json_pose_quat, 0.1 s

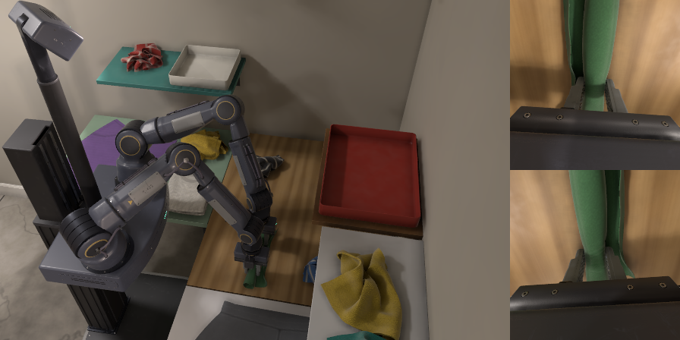R 493 -19 764, 0 0 -100, 100 -6 0, 30. L 500 111 765, 0 0 -100, -100 6 0, 31. Base. Camera 681 -927 2154, -13 70 -70, 99 16 -2
{"right": {"position": [0.493, -0.019, 0.764], "rotation": [0.000, -0.728, -0.685, 0.002], "gripper": 0.030}, "left": {"position": [0.500, 0.111, 0.765], "rotation": [0.003, -0.685, 0.728, 0.001], "gripper": 0.031}, "base": [0.000, 0.000, 0.000]}

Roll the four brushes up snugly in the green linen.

{"right": {"position": [0.492, -0.019, 0.764], "rotation": [0.000, -0.728, -0.686, 0.001], "gripper": 0.027}, "left": {"position": [0.499, 0.112, 0.764], "rotation": [0.001, -0.686, 0.728, -0.001], "gripper": 0.028}}
